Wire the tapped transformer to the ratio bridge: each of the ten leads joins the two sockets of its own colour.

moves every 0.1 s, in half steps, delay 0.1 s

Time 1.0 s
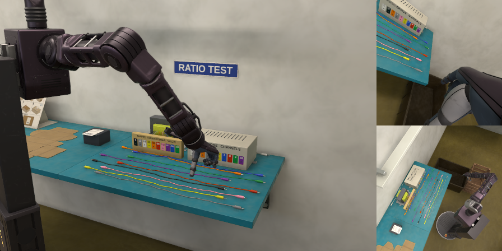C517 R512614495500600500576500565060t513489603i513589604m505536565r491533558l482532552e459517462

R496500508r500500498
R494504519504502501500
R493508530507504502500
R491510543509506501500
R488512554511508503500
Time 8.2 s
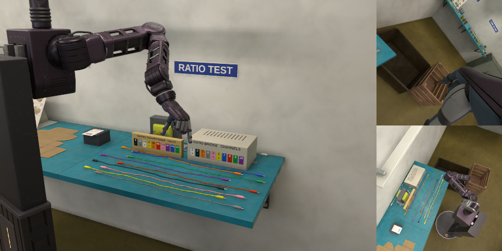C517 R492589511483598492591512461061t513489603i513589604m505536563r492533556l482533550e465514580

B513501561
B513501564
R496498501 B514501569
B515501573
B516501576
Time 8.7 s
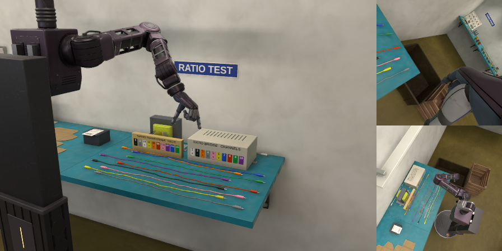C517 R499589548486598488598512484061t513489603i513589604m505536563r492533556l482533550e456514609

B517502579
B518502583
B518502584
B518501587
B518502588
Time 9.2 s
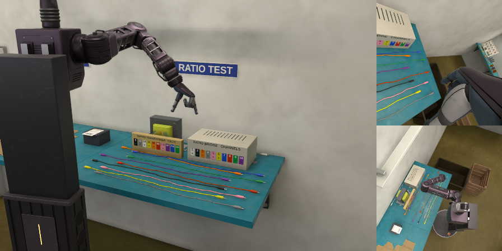C517 R494589595490598484598512514061t513489603i513589604m505536563r492533556l482533550e435514640

B518502588
B519502588
B518501587
B518502586
B518502585
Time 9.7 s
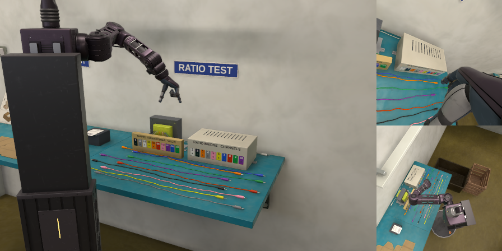C517 R475590641495598482589512544061t513489603i513589604m505536563r492533556l482533550e405514665

B518502584
B517501581
B516501579
B516501575
B515502572
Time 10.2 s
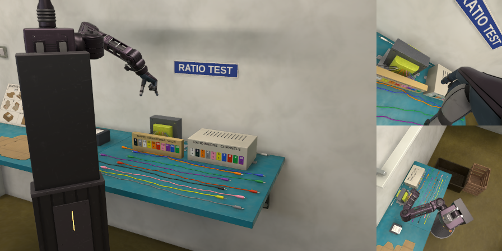C517 R445589676501598481572512568061t513489603i513589604m505536563r492533556l482533550e371514678

R499498496 B514502568
B513501564
B513501558
B512501553
B510501548
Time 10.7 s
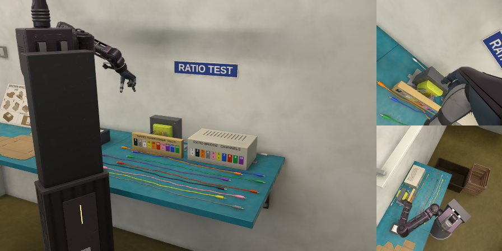C517 R415589695505598482555512583061t513489603i513589604m505536563r492533556l482533550e343514681

B508500542
B507500536
B507500530
B505500524
B504500518
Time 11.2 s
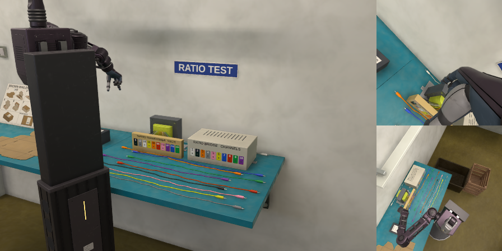C517 R397589703507598483544512589061t513489603i513589604m505536563r492533556l482533550e327514680

B502500511
hold
hold
hold
hold
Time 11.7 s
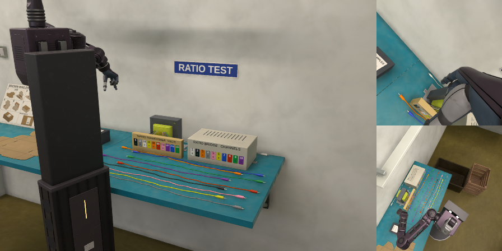C517 R394589704508598483542512590061t513489603i513589604m505536563r492533556l482533550e325514679

hold
hold
R499500498
R499506498e503508501
R501516496e501518502
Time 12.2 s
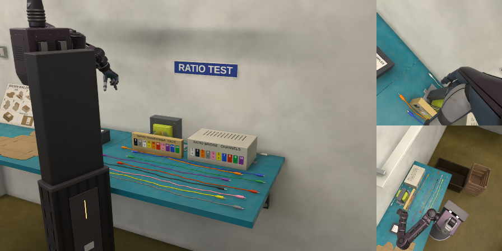C517 R394590704508598483542512590061t513489603i513589604m505536563r492533556l482533550e325515679

R499526496e500528500
R499536498e501536502
R499544498e501546502
R499550498e503550503
R499550496e502550499
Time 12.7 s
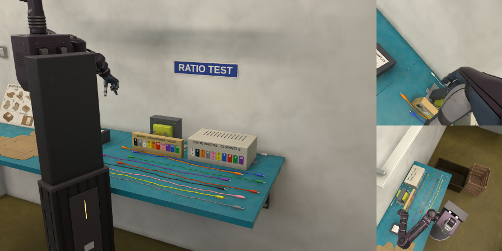C517 R394599704508598483542512590061t513489603i513589604m505536563r492533556l482533550e325524680

R499550498e501552502
R501540496e503546501
R499540498e503542501
R499544498e503546501
R499546498e503548501
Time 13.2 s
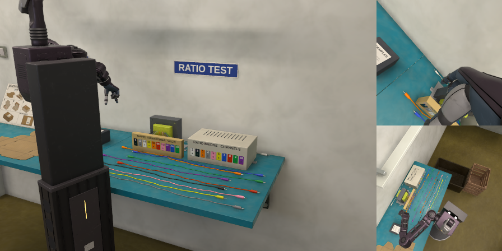C517 R394609704508598483542512590061t513489603i513589604m505536563r492533556l482533550e325533680

R499546496e500548500
R499546496e503546501
R499544498e503548501
R501542497e503544501
R499546498e503546501
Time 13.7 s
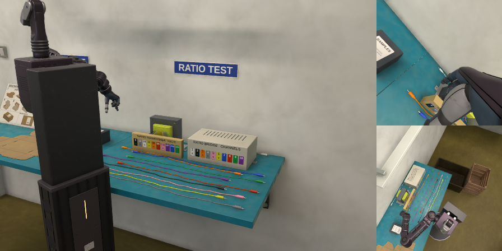C517 R394622704508598483542512590061t513489603i513589604m505536563r492533556l482533550e325547680

R499548496e503548501
R499546498e500550500
R499546498e500550500
R499548498e503550501
R499548498e503548501
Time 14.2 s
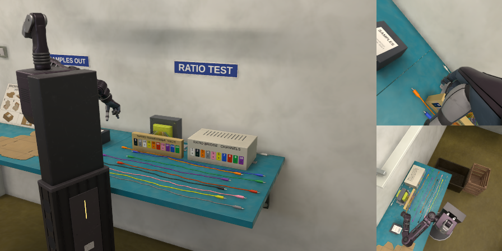C517 R394634704508598483542512590061t513489603i513589604m505536563r492533556l482533550e325558679

R501550497e501550502
R499550498e501552502
R499540496e500544500
R499540496e500542500
R499544498e503544501
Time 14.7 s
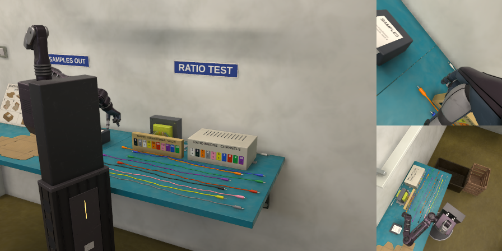C517 R394645704508598483542512590061t513489603i513589604m505536563r492533556l482533550e325570679

R499546498e503548501
R499544498e503544501
R499542498e500544500
R499538498e502540499
R499530498e502530499
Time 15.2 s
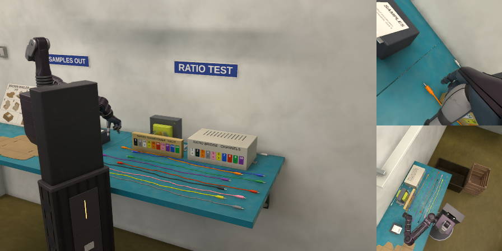C517 R394656704508598483542512590061t513489603i513589604m505536563r492533556l482533550e325580679

R501520497e503518501
Re503510501
hold
hold
hold
R506502511
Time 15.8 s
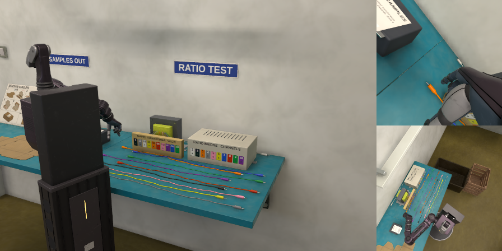C517 R395658704508598483542512590061t513489603i513589604m505536563r492533556l482533550e325583679

R513502527
R525500551502500499500
R533500569
R544502584504500499500
R552506590e565502544
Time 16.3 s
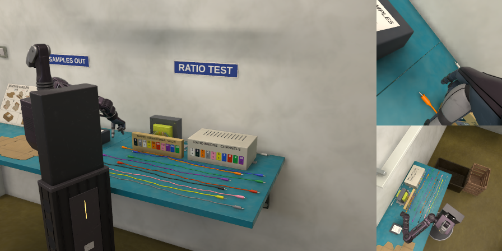C517 R401659717508598484542512590061t513489603i513589604m505536563r492533556l482533550e333583686

R557510586504500499500e576508545
R562514581506500498500
R568518573
R569520564506500498500
R571522557506500498500
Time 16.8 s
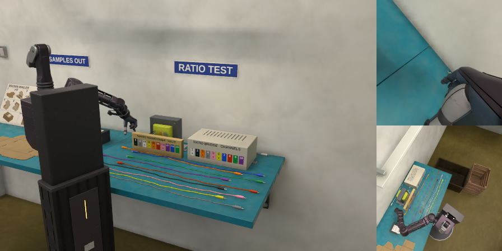C517 R414662735509599486542509590061t513489603i513589604m505536563r492533556l482533550e347585694

R572524552507500496500e579536525
R572524552507500496500
R572524552
R569524551506500498500
R565524546506500498500
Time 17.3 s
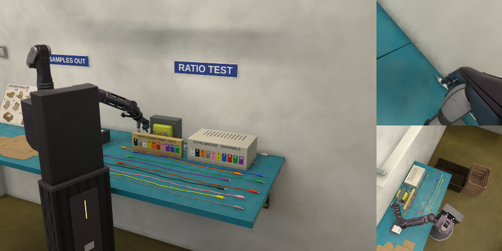C517 R432668749511599489542505590061t513489603i513589604m505536563r492533556l482533550e366594699

R552518538506500498500
R538512526
R519506513504500499500
hold
hold
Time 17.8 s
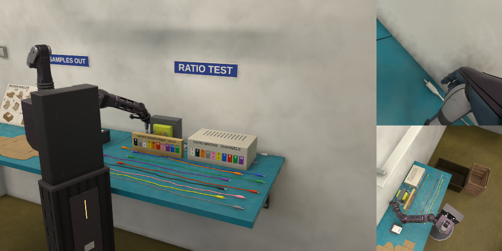C517 R442671756512599492542502591061t513489603i513589604m505536563r492533556l482533550e380602700

hold
hold
hold
R502510499
R506524500
R506534500
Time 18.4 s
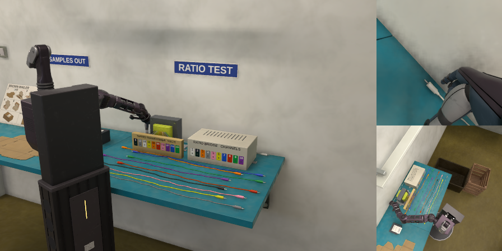C517 R442674757512599493542502591061t513489603i513589604m505536563r492533556l482533550e381603699

R503534497
R496522487
R490510476
R484500471
R487498473
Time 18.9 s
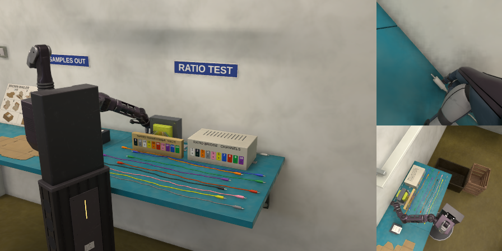C517 R441679754512599493542501591061t513489603i513589604m505536563r492533556l482533550e380605699

R490498482e490488501
hold
R499498496
hold
hold
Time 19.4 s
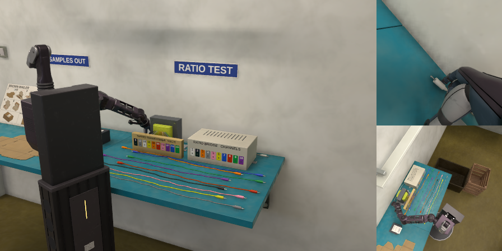C517 R440679752512599493542502591061t513489603i513589604m505536563r492533556l482533550e378604700

hold
R500498500t500507501i500493501
R503496503500498500500t500511498i500489497
R506496504t500512494i500485490
R506496504t500512488i500487487
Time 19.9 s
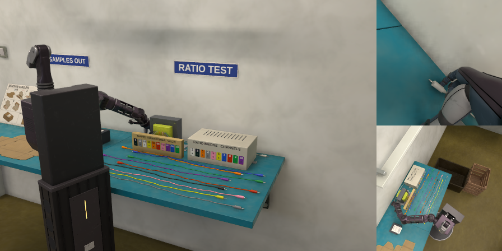C517 R441678752512599493542502591046t513499603i513578603m505536563r492533556l482533550e379604699

R504496505500498500500t500511489i500490491
R504496505502498499500t501512492i501490496
R504498505t501511497i501491499
R504498505502498499500t501510499i501490500
R504498505t501509500i501495500
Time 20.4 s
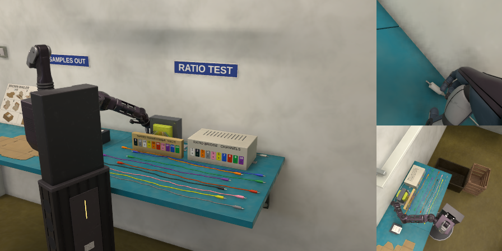C517 R442678754512599494540501591017t514518591i514559592m505536563r492533556l482533550e381605699

R504498505500498500500t500504500i500499500
R505498503t500501498i501493497m500500499r500500499l500500499
R506498504500498500500t500498500i500498500m501500500r500501500l500499500
R504498505t500501500l500500501
R504498505502498499500t500506498i501494498m500500499r500500499l500500499
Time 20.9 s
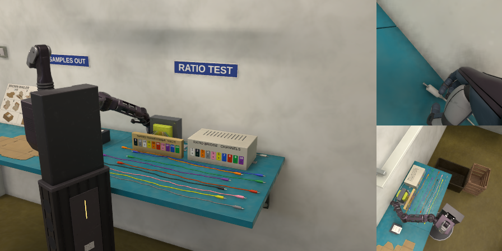C517 R444678756512599494539501592011t514522591i515555591m506536562r492534556l482533550e384606699

R504498505502498499500t502516493i503485492m500500498r500500497l500500498
R504498505t500500501i500501500m500500501r500499500l501500500
R504498505500498500500i499507503r500500501l500500501
R504498505
R505498503500498500500t500497501
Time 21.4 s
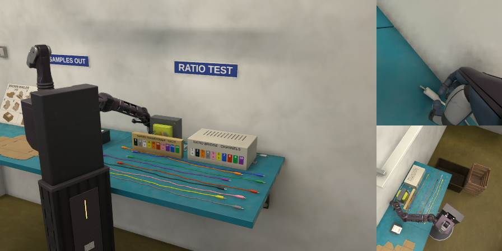C517 R445678758513599494538501593006t514526590i515553591m506536563r492534555l482533550e385606699

R503498503
R504498505502498499500
R504500505502498499500
R503508501
R500518500
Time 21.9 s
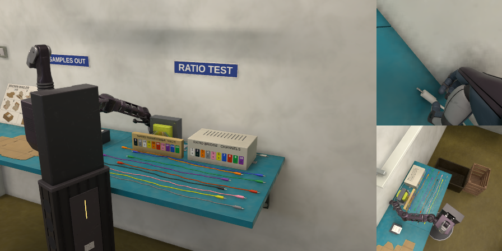C517 R446678759513599495536500593008t515524591i515554591m506536563r492534555l482533550e388608698

R500524500
R500524500
R499516498i499501501
Ri499502501
hold
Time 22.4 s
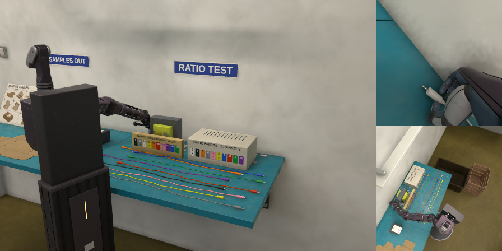C517 R446682759513599496536499593008t514524590i515554591m506536563r492534555l482533550e390612697

hold
Rt500505500i500496501
hold
hold
Ri500496501
Rt500499501
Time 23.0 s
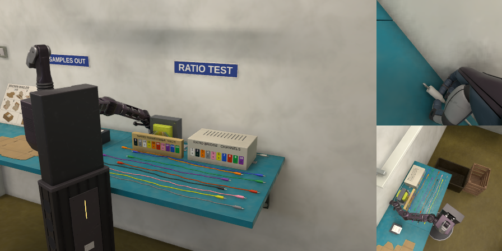C517 R446682760513599496536499593003t514528590i515551591m506536563r492534555l482533550e390612697

Rt500497500i500500501
Rt501502498i501496498m500500498r500500499l501500499
Rt501508496i501491496m500500497r500500497l501500498
Rt501512494i502488494
Ri502489496m500500497l501500498
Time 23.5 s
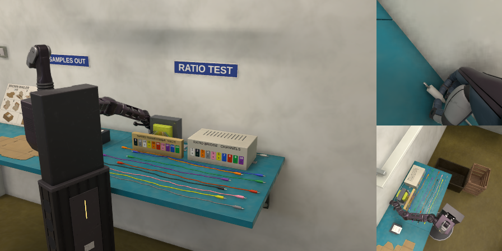C517 R446682760513599496537499593001t515530589i515550589m506536561r492534553l482533548e390612697

R496502495t501509496m500500497r500500498l501500498
R496500495r500500498
R496498495t502509496i502488495m500500497r500500498l500500498
R497496497t502510495r500500498l500500498
R497488497
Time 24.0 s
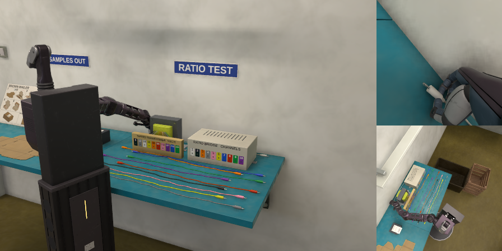C517 R446682760513599495537500593000t515530589i517549591m506536556r492533550l483533545e390611697

R497474497i501488494m500500498r500501498l500501498
R497456497t501509496i500490494
R497438499t501505499i500493497m500501498r500501498
R494422500502500499500t501503499i501495497l500501499
R490408501504502501500m500501499r500501499
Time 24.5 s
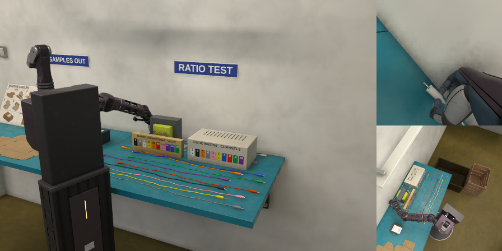C517 R446671760513599495536500593001t515529590i515549591m506537553r492535548l482534543e386604699

R482396504509506503500t500505498
R477386506512508505500t500507497i501494497r499501499
R471382507514508504500t500508496i501493496e460428500
R469382508514508504500t501509495i502491495
R471380507516508503500t502510495i502490495r500501500
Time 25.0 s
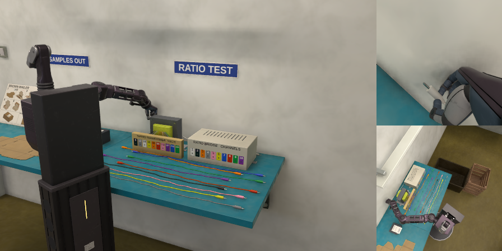C517 R440644762510599504542492590001t515529590i515548591m506538553r491536547l482535543e376587700

R471382507516508503500t502511495i502489494
R471382507516508503500t502512494i502489493
R471382507515508501500i501488493e472444486
R475380506517508501500t502512494e475444483
R475380506518508498500e475448481
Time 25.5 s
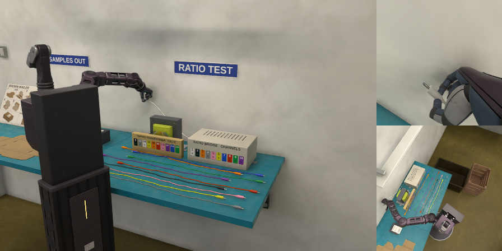C517 R434616765508598517548481586001t515530589i517548591m506538553r491536547l482535543e367573696

R476380504518508498500
R476380504518508496500
R478380503520508496500
R478380503520510496500
R478380503521510493500e484468482
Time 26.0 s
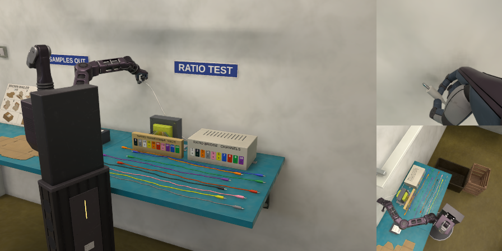C517 R429589766512595530553468579001t515530589i517548591m506538553r491536547l482535543e362565693

R480382502520510491500e488470483
R480380502520508491500
R480380502520508491500
R480378502520508491500
R479382500520508491500
